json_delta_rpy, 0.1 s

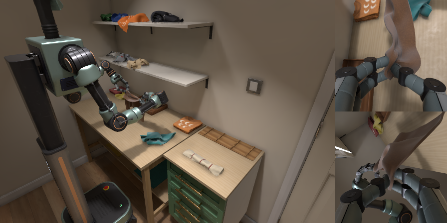R 479 -83 273, 5 93 -36, -52 -28 -81, 0, tips 0 -6 146, 12 7 148, -12 6 147. L 478 123 285, 30 -52 -80, -93 0 -36, 0, tips 0 7 143, 12 -10 145, -12 -9 145. Base. Camera -213 -1068 816, 60 64 -48, 72 -70 -3

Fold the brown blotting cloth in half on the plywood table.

{"right": {"position": {"x": -0.4, "y": -1.4, "z": 0.5}, "rotation": {"roll": 0.1, "pitch": 1.7, "yaw": -0.6}}, "left": {"position": {"x": -0.1, "y": 1.6, "z": -0.3}, "rotation": {"roll": 0.0, "pitch": 0.3, "yaw": 0.0}}}
